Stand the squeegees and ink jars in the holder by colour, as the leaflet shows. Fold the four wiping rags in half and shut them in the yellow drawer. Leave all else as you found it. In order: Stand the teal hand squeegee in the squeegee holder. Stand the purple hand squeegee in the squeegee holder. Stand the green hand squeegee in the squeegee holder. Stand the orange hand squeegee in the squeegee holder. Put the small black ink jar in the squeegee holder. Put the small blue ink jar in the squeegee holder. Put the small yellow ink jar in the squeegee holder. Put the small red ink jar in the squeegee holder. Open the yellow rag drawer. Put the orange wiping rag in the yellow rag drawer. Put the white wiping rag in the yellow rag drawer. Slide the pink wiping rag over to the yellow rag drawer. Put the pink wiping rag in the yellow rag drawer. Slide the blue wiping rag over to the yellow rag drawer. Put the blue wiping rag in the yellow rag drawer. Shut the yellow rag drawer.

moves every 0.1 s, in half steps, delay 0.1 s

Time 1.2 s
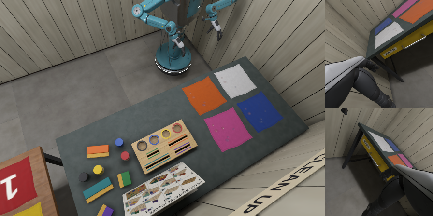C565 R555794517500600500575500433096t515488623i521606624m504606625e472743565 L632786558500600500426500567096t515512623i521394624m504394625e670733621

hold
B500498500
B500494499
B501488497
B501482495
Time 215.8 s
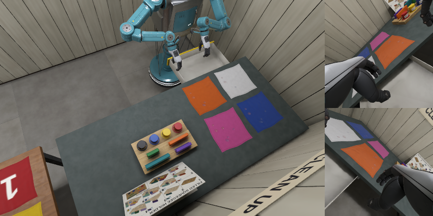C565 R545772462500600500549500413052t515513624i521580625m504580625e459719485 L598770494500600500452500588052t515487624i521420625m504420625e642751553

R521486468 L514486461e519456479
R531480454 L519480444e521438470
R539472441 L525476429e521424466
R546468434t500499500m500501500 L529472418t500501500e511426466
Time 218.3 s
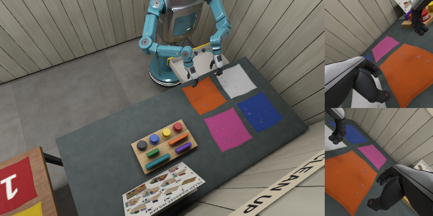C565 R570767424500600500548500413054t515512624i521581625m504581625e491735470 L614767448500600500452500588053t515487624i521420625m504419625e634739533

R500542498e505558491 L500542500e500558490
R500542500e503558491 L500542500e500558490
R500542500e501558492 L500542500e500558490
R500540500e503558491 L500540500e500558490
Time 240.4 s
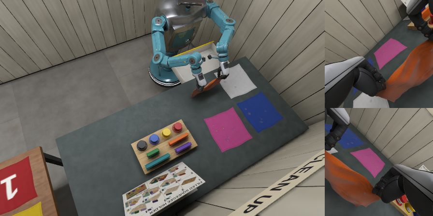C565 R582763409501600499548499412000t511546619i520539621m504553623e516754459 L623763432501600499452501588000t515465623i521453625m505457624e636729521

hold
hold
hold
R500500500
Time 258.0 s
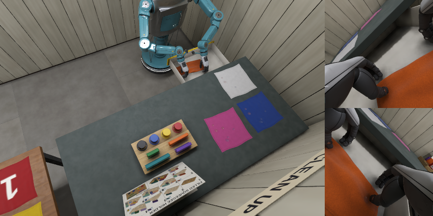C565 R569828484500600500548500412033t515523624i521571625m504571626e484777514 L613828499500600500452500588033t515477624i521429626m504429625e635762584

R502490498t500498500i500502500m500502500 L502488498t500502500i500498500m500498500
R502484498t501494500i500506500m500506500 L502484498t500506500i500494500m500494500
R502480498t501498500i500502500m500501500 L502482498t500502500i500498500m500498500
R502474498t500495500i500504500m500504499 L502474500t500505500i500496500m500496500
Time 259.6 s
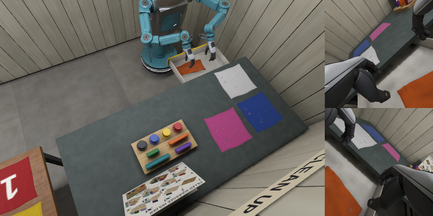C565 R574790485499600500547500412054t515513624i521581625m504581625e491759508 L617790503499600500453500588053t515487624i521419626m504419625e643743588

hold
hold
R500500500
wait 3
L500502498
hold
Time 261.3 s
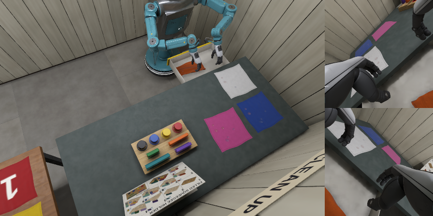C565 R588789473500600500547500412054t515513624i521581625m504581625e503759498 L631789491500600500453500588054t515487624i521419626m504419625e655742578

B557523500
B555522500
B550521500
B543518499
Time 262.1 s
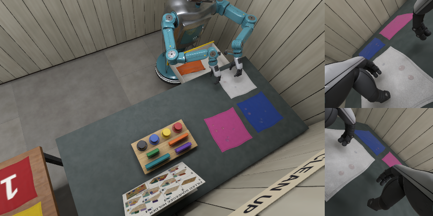C565 R621789447499600500547500412054t515513624i521581625m504581625e537759471 L664789464499600500453499588054t515487624i521419626m504419625e689742551

hold
hold
hold
hold
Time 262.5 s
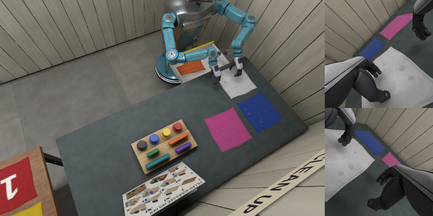C565 R620789447499600500547500412054t515513624i521581625m504581625e538759470 L663789465499600500453500588054t515487624i521419626m504419625e689742550

hold
R508500499 L508500501
R518502497 L518502499
R534506496500502500500 L534506498500502500500
R550508496500504498500 L550508498
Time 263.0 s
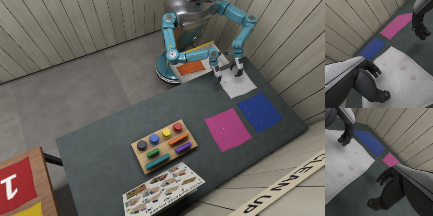C565 R622789446499600500547500412054t515513624i521581625m504581625e539759471 L665789464500600500454500589054t515487624i521419626m504419625e690743551

R564510494498504498500 L564510498498504498500
R572512492498504498500 L572512496498504498500
R574512492498504498500 L575514498498504498500
R572514492498504498500 L570516497
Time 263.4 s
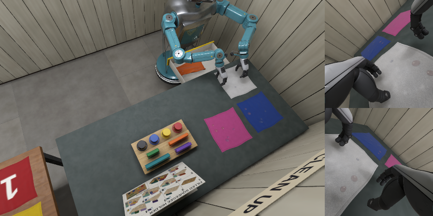C565 R635792445500600499544499410054t515513624i521581625m504581625e552758473 L678791464500600499456501590054t515487624i521419626m504419625e693745555

R560520494 L558520497498502500500
R546524497 L546524498498502500500e508506509
R530526497500502498500 L530524499
R520524499 L518522499
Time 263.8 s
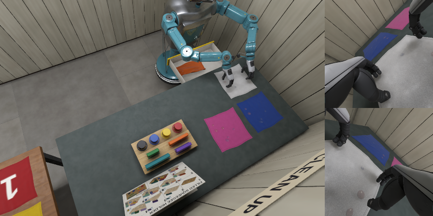C565 R648795444500600499543499410054t515513624i521581625m504581625e565758479 L691796463500600498458502591054t515487624i521419626m504419625e696747558

R510520498 L508520499
R504516499 L504516499
R500510500 L500510500
R500506500 L500506500
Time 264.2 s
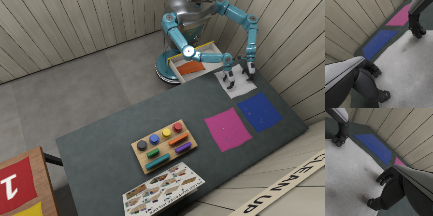C565 R650800443501600499542498409054t515513624i521581625m504581625e568760481 L693800463500600498458502591054t515487624i521419626m504419625e696749558

hold
hold
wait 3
L498500502
hold
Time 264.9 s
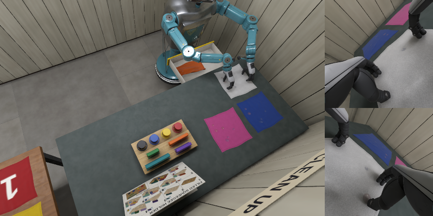C565 R651801443501600499542498409054t515513624i521581625m504581625e568760481 L693801463501600498458502591054t515487624i521419626m504419625e696749558

hold
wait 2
R500504500 L500502500
R500506500 L500506500
R500506500 L500508500
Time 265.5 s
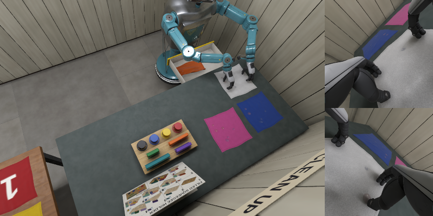C565 R650801443501600499542498409054t515513624i521581625m504581625e568760481 L693801463501600498458502591054t515487624i521419626m504419625e696749559

R500506500 L500508500
R500508500
hold
Rt500499500 Lt501501500
Rt500505500i500495500m500495500 L500510500t501495500i500505500m500505500
hold
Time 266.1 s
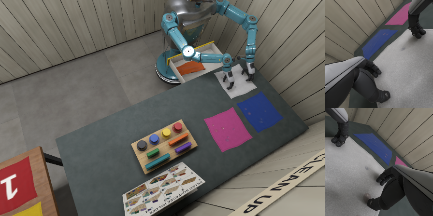C565 R650801443501600499542498409054t515513624i521581625m504581625e568760481 L693801463500600498458502591054t515487624i521419626m504419625e696750558

Ri500495500 L500508500i500505500m500505500
Rt500505500i500495500m500495500 Li500506500m500505500
R502506498i500495500m500495500 Li500506500m500505500
Ri500495500 Lt501500500i500506500m500505500
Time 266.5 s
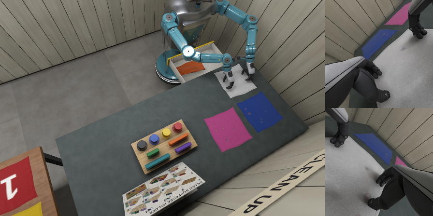C565 R650801444501600499542499409047t515514624i521575625m504577625e568760481 L693801464500600498458502591047t515486624i521424626m504424625e696750558

Rt501505500i500495500m500495500 Li500506500m500505500
Rt501501500i500495500m500495500 Li500507499m500505500
Ri500495500m500495500 Li500507499m500505500
Ri500495500m500495500 Li500507499m500505500
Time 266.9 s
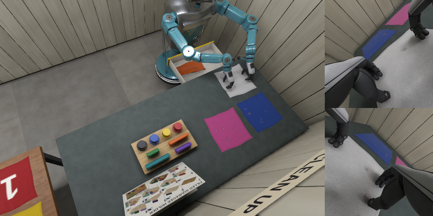C565 R651801444501600499542499409042t514514625i521569625m504572625e568760481 L693801463501600498458502591043t514488624i521429626m504430625e696750558

Ri500495500m500495500 Li500505500m500505500
Ri500495500m500495500 Li500504500m500505500
R500508500i500495500m500494500 L500510500i500504500m500506499
Ri500495500m500499500 Li500504500m500501499
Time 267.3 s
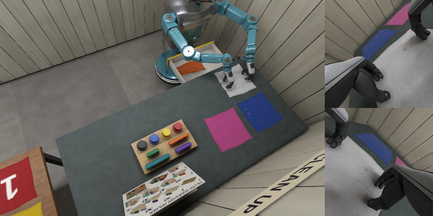C565 R651801443501600499542498409038t515513625i521563625m504568626e568760481 L693801463501600498458502591037t515488624i521437625m504434626e696750558

Ri500495500 L500510502502500500500i500504500
Ri500495500 Li500504500
Ri500495500 L500508500i500505500
Ri500495500 Li500506500
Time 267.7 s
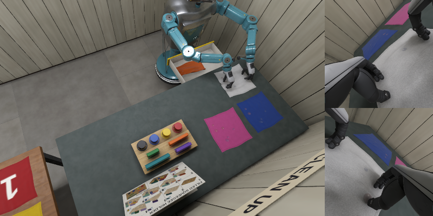C565 R651801443501600498542498409034t515514624i521557626m504568626e568760481 L693801463501600498458502591035t515487624i521440626m504435625e696750558

Ri500494500
R500506500i500494500 Lt501484498i499509496m500504499
Ri500493499 Lt502472495i498516493m500508498
Rt501516498i499492497m501495498 L498510502t503464490i498521489m501511496
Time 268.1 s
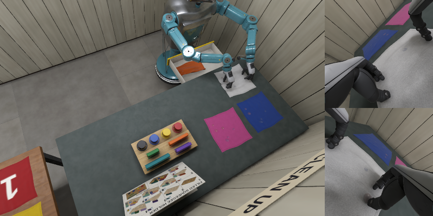C565 R651801443501600498542498409031t515514625i521551626m504568626e568760481 L693801463501600498458502591030t515484624i521444626m504435625e696750558

R500508500t502528494i498487493m501490496 Lt503469491i499515493m501510497
Rt503538489i498482490m501486495 Li499511495m500508498
Rt503531490i498487492m500489497 Lt502482493i499513495m500506499
Rt503529490i498486492m500492498 L502508500t502481492i498515494m500505499
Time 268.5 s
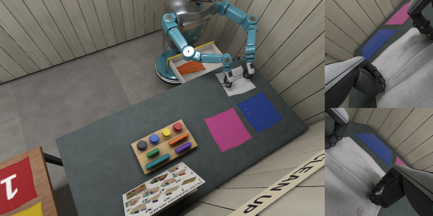C565 R651801444501600499542498409009t516526623i520540622m505560622e568761481 L693802463501600498458502591000t516464621i521455621m505447621e696750558

R500506498 Lt503481492i498516492m500505499
Rt503529490m500496500 L502508500t504479492i498517491m500506499
R500508498t503530489m500496500 Lt505478491m500506499
Rm500495500 Lt505477491m500507498
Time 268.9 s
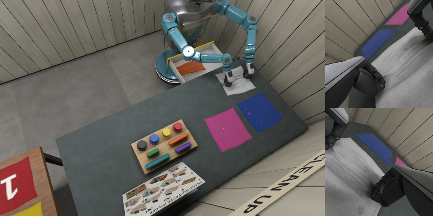C565 R651801444501600499542498409003t516529623i521542623m505552621e568761481 L693802463501600498458502591000t514463621i520457623m504451622e696750558

Rt503531488m500495499 Lt505476490
L502510502m501507497
Rt503531487m500496498
R500508498t503531487 Lm501507497
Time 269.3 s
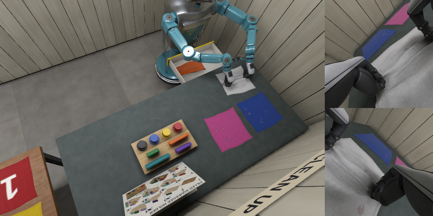C565 R651801444501600499542498409001t516530624i521544623m504549622e568761481 L693802463501600498458502591000t514462622i521457623m503451623e696750558

L502510500t505476489
hold
hold
R500506498 L502508502t505475489
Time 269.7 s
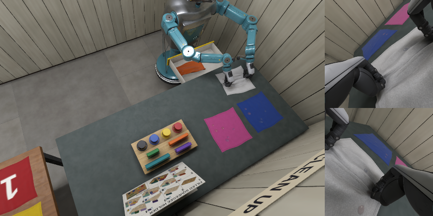C565 R651801444501600499542498409000t516531624i521544623m504548621e568761481 L693802463501600498458502591000t514462622i521456623m503452623e696750558

R500504498 L502506502
R500498498t503531487 L502500500
R500492498 L502494500m502507496
R500486500 L500486500
R500480500m500498500 L500480500
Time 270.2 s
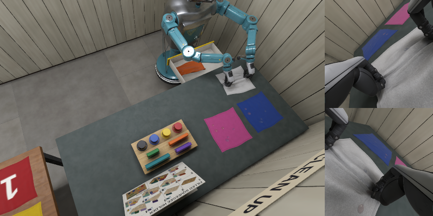C565 R651800443501600499542498409000t516532623i521545624m504547621e568760481 L693801463501600499458502591000t514462622i521456623m503452623e696750558

R500478500 L500476500m501508496
R500476500t503530487 L500474500
R500472500m501497499 L500470500
R500468502 L498466502
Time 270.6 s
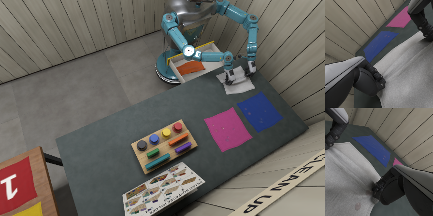C565 R651795443501600499542498409000t513540621i521544623m504547622e568758481 L693795463501600498458502591000t514462622i521456623m504452624e696748558

R500462502t506521491 L498460502
R500458502m500495497 L500456502
R498466502 L500464502
R500482500i498486491 L500482500
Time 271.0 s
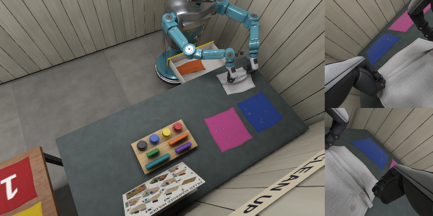C565 R650787444501600499542498409000t512541621i521544623m505548623e569754481 L693787464501600498458502591000t514462622i521456623m504452624e696744559

Rt506521490
R500502500i498486492
Rt505517493i498488494m500496498
Rt504509497i500493497m500499500
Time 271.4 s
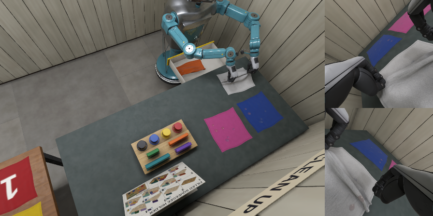C565 R650786444501600499542498409000t512542621i521545624m505548623e569753481 L693786464501600499458502591000t514462622i521456623m504452624e696743558

R500500500t503500499i500498499m499502501 L500500500
Rt501492501i500504501m499504502
hold
Rt501494501i500504501m500504501
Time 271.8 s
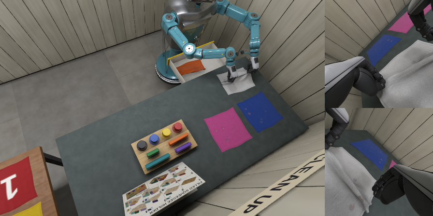C565 R650786444501600499542498409000t513538621i522547624m504551624e569753481 L693785464501600499458502591000t514462622i521456623m504452624e696743558

R500502500t501497502i500507502m500505501
R500506502t501495502i500513501m500510501
R500510502t500499502i500510501m500506501
R500510502500502500500t500495501i499511500m500509500
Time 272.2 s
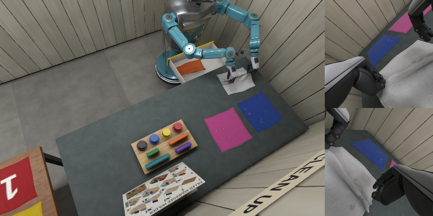C565 R650786444501600499542498409011t514532624i522557626m503559626e569753481 L693785464501600499458502591000t514462622i521456623m504452624e696743558

R499512504t500500501i499503500m501502500
R499512504500502500500t501495500i499506499m501506499
R500512502t501500500i500500499m501500500
R501514504500502500500t501495500i500506500m500506500
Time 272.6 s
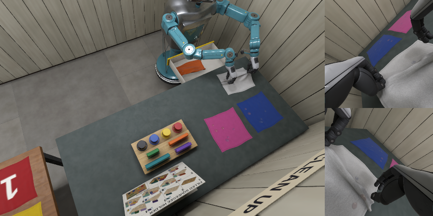C565 R650789445501600499541498409020t515529624i521564625m504564625e568755481 L693785464501600499458502591000t514462622i521456623m504452624e696743558

R501514504t500491500i500509500m500509500
R498514502500502500500
R498514502t500494500
R500516502
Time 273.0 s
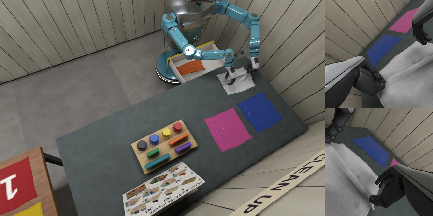C565 R650792445501600499539498408037t515521624i521573625m504573625e568756481 L693786464501600499458502591000t514462622i521456623m504452624e696743558

R500516502
R500518502
R498518502
R498516502
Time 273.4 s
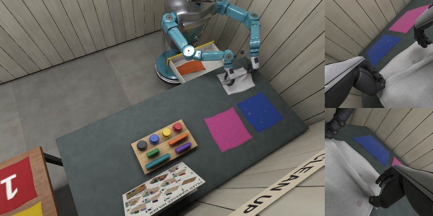C565 R650795446501600499539498408039t515520624i521574625m504574625e568758481 L693786464501600499458502591000t514462622i521456623m504452624e696743558

R500516500
R500516500
R500514500500502502500
R500512500
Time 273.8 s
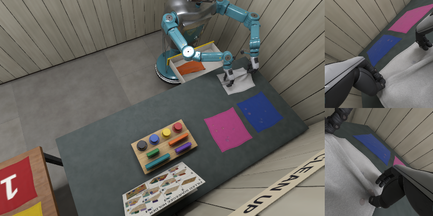C565 R650799446501600499539498408039t515520624i521574625m504574625e568760481 L693786464501600499458502591000t514462622i521456623m504452624e696743558

R500510500500500500500
R500508500
R500504500
hold
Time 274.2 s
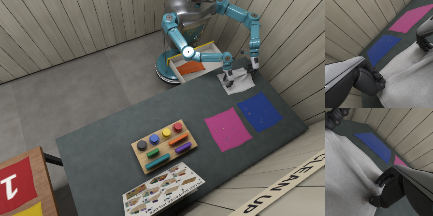C565 R650801446501600499539498408039t515520624i521574625m504574625e568761482 L693786464501600499458502591000t514462622i521456623m504452624e696743558

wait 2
R500502500
R500506500
R500508500
R500508500
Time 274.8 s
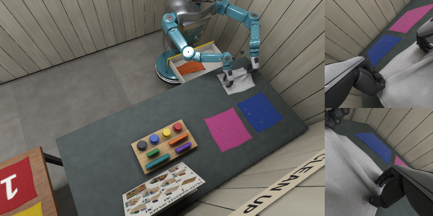C565 R650801446501600499539498408039t515520624i521574625m504574625e568762482 L693785464501600499458502591000t514462622i521456623m504452624e696743558

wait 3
Rt501502500i500499500m500499500
Rt500506500i500495500m500495500
hold
Ri500495500m500495500
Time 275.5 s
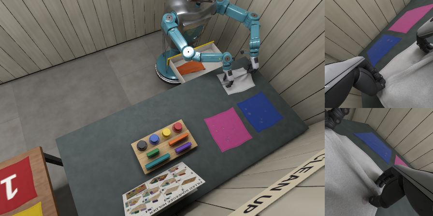C565 R650801446501600499539499408036t515521625i521571625m504572625e568762482 L693785464501600499458502591000t514462622i521456623m504452624e696743558

Rt501501500i500495500m500495500
Ri500495500m500495500
Ri500495500m500495500
Ri500495500m500495500
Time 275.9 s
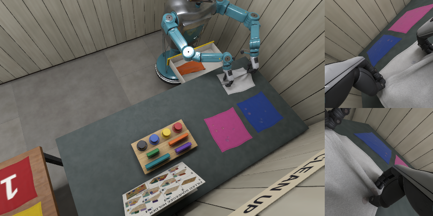C565 R650801446501600499539499408030t514521625i521565625m504565625e568762482 L693785464501600499458502591000t514462622i521456623m504452624e696743558

Ri500495500m500495500
Ri500495500m500495500
Ri500495500m500495500
Ri500495500m500495500
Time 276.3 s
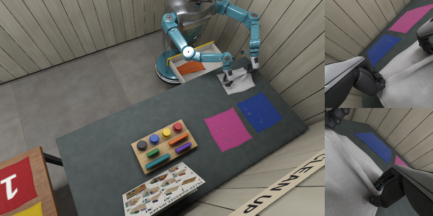C565 R650801446501600499539499408024t514521625i521559625m504560625e568762482 L693785464501600499458502591000t514462622i521456623m504452624e696743558

Ri500495500m500495500
Ri500494500m500494500
Ri500494500m500494500
Ri500494499m500499499
